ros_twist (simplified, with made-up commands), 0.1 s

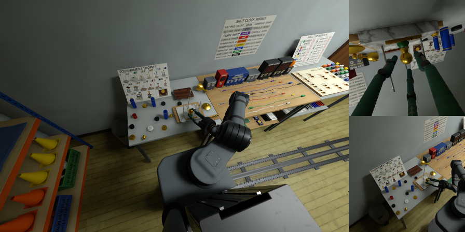R 475 -151 858, 92 21 -32, -35 82 -45, 57. Base. Head -17 56. Camera 7 148 1613, 53 -16 -83, -29 -96 0

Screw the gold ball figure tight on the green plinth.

twist: {linear: {x: -0.009, y: -0.004, z: -0.011}, angular: {x: -0.08, y: 0.28, z: -0.01}}
gripper: {position: 0.057}
cmd_vel: {linear: {x: 0.000, y: 0.000}, angular: {z: 0.00}}
head: {pan: 0.00, tilt: 0.00}
